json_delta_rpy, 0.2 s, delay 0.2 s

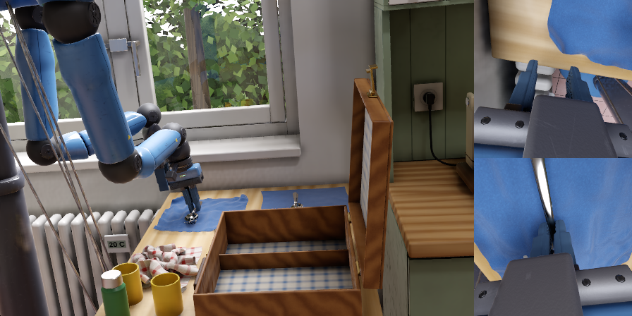R 401 71 24, 14 -10 -98, 84 -51 17, 9. L 369 218 63, 9 -6 -99, -54 -84 0, 40. Base. Camera -185 -1514 659, 41 87 -28, 89 -45 -10

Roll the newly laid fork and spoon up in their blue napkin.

{"right": {"position": {"x": -0.3, "y": 0.2, "z": 4.8}, "rotation": {"roll": 0.3, "pitch": 0.1, "yaw": -0.5}, "grip": 0.21}, "left": {"rotation": {"roll": -0.1, "pitch": -0.2, "yaw": 0.0}}}
